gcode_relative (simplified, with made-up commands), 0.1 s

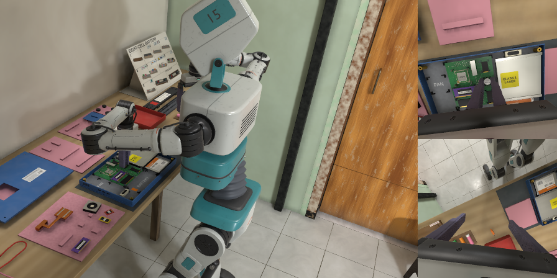R 304 -355 175, 0 0 -100, 55 83 0, 128. L 421 28 34, 0 0 -100, -1 -100 0, 19. Base. Camera -409 1313 1094, 29 -81 -51, -91 -40 12

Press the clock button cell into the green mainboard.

T2 G91 G1 X0.0 Y0.0 Z0.0 A0.0 B0.0 C0.0 S33.4
